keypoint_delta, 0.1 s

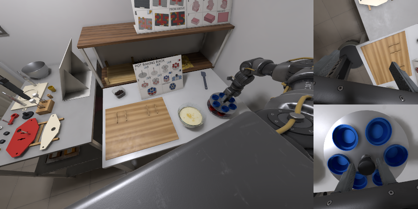R 522 632 504, 0 100 0, 93 0 37, 46. L -449 267 166, 0 100 0, 31 0 95, 110. Base. Head -26 54. Camera 1509, 0 81 58, 100 0 0

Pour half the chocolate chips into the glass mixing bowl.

R500494500500501501500500500 L500500500
